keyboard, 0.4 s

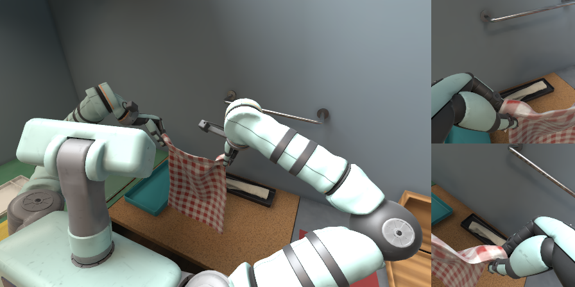R 45 377 490, -27 96 3, 41 8 91, 0, tips 12 32 106, 17 42 105, 4 40 106. L -146 378 578, 49 82 -30, -41 -9 -91, 0, tips 13 -33 106, 20 -40 105, 4 -41 106. Base. Camera 1559, 2 55 84, 100 -4 0

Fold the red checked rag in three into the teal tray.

R> w1 L> a1 w1 B -3 13 8.2
